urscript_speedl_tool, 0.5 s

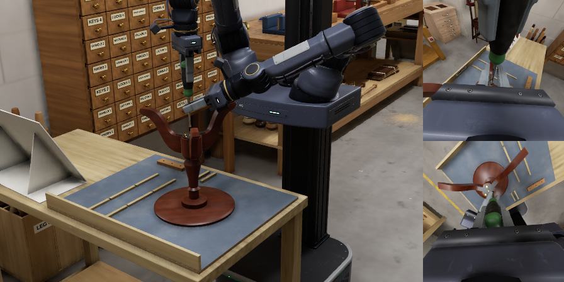R -82 428 1581, 0 100 0, -40 0 92, 29. L -83 521 1579, -89 42 17, 18 -2 98, 16. Base. Camera 848, -1 37 93, 100 3 0

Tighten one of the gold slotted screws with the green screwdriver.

speedl(in_tool([-0.005, -0.002, 0.000, -0.02, -0.01, 2.03]), a=5) # right
rq_move(253) # right
speedl(in_tool([0.000, 0.000, 0.000, 0.00, 0.00, 0.00]), a=5) # left
rq_move(218) # left
set_base([0.000, 0.000, 0.000])
